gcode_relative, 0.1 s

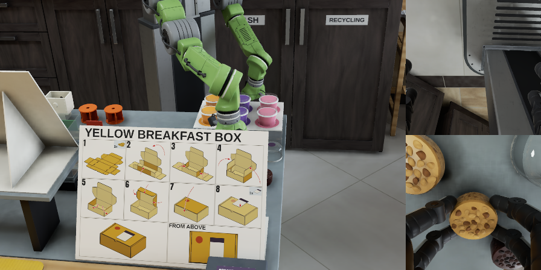R 628 -300 807, 9 0 -100, -3 100 0, 33, tips 19 -24 146, 18 25 146, -18 26 146, -18 -26 146. L 77 189 598, -25 0 -97, 0 -100 0, 126, tips 18 74 147, 18 -74 147, -18 -74 147, -18 74 147. Base. Camera 1596 -1004 1604, -73 47 -50, 56 83 -5

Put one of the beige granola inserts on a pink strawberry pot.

T1 G91 G1 X-3.6 Y6.4 Z13.9 A0.0 B0.1 C-0.9 S18.1
